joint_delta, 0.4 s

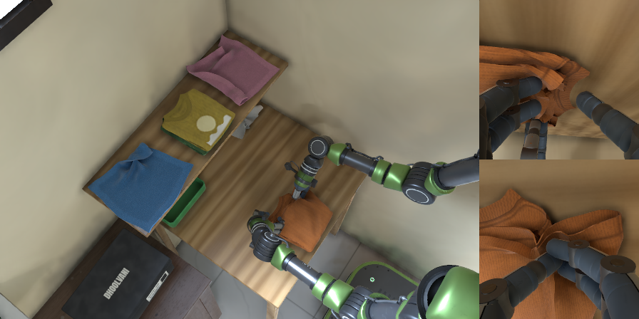R joints -4 15 67 50 -82 86, 550 -80 826, 0 17 -99, 0 -99 -17, 0, tips 0 -6 145, 12 -2 145, -12 4 148. L joints -4 9 70 -138 39 -5, 579 54 831, 0 -61 -79, 100 0 0, 30, tips 0 24 146, 12 -23 146, -12 -23 147. Torso joints 729. Base. Camera 282 552 2493, 29 -34 -90, -81 -58 -4

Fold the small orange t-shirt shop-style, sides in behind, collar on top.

R504495518513488505501t500530480i500480488m500471482 L500500500500500500501t500500500i500499500m500500500
